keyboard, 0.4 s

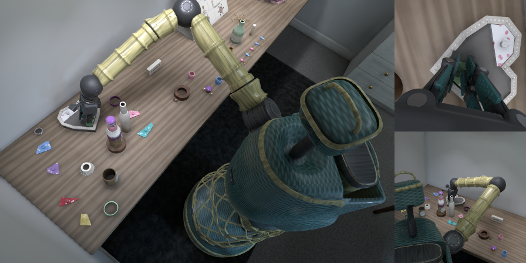R -336 1098 609, -26 96 -13, -43 0 90, 14. Base. Camera 1154, 15 87 47, 99 -17 0

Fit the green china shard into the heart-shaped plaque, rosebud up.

> d3 s2 x3
